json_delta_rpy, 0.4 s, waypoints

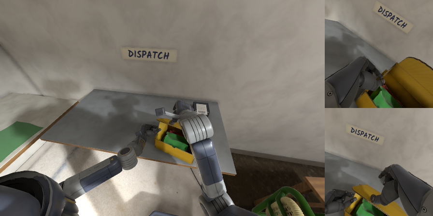R 500 33 294, 34 34 -88, 94 -10 32, 37, tips 15 11 125, 15 84 125, 7 43 74, -10 41 66, -22 40 59. L 515 113 157, 60 -70 -38, -76 -65 0, 0, tips 17 -35 125, 17 -51 126, 7 -45 62, -10 -43 56, -22 -42 51. Base. Head 10 42. Camera 115 16 686, 73 13 -67, 17 -98 0

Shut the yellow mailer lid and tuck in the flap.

{"right": {"position": {"x": -3.1, "y": 0.7, "z": -20.5}, "rotation": {"roll": -0.2, "pitch": -1.0, "yaw": 0.2}, "grip": 0.40, "thumb": {"thumb_x": 0.1, "thumb_y": -1.8, "thumb_z": 0.0}, "index": {"index_x": 0.2, "index_y": 0.4, "index_z": 0.0}, "middle": {"middle_x": 0.0, "middle_y": 0.0, "middle_z": 0.1}, "ring": {"ring_x": 0.0, "ring_y": 0.0, "ring_z": 0.1}, "little": {"little_x": 1.0, "little_y": 0.0, "little_z": -0.5}}, "left": {"position": {"x": -0.5, "y": 0.1, "z": 0.7}, "rotation": {"roll": -0.1, "pitch": -0.2, "yaw": 0.1}, "thumb": {"thumb_x": -4.1, "thumb_y": -15.0, "thumb_z": -5.0}, "index": {"index_x": 2.5, "index_y": 13.6, "index_z": -5.8}, "middle": {"middle_x": 0.0, "middle_y": 0.0, "middle_z": -0.1}, "ring": {"ring_x": -0.1, "ring_y": -0.1, "ring_z": -0.4}, "little": {"little_x": 0.5, "little_y": 0.5, "little_z": 0.6}}, "base": {"forward": 0.1, "left": 0.2, "turn_left": 0.0}}
